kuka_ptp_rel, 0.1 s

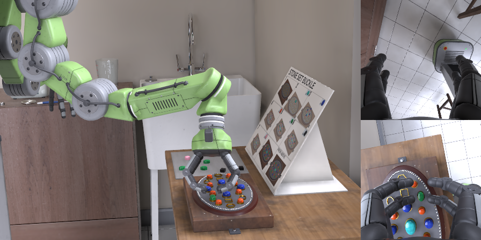R joints 47 -11 54 60 115 119 -57, 302 -588 63, -24 -35 -91, -82 57 0, 23, tips 18 -19 131, 18 19 131, -18 19 131, -18 -19 131. L joints 49 -36 62 88 62 -150 103, 277 426 87, 0 0 -100, 0 -100 0, 126, tips 18 74 147, 18 -74 147, -18 -74 147, -18 74 147. Torso joints 774. Base. Camera -367 -1688 541, 46 86 -23, 87 -48 -4

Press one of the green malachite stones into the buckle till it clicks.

R: PTP_REL {A1 0.06, A2 0.15, A3 -0.11, A4 -0.10, A5 0.08, A6 -0.12, A7 0.04}
R: GRIP(13.5)
R: SET_thumb({thumb_x 0.0, thumb_y 2.5, thumb_z 0.0})
R: SET_index({index_x 0.0, index_y -2.6, index_z 0.0})
R: SET_middle({middle_x 0.0, middle_y -2.5, middle_z 0.0})
R: SET_ring({ring_x 0.0, ring_y 2.5, ring_z 0.0})
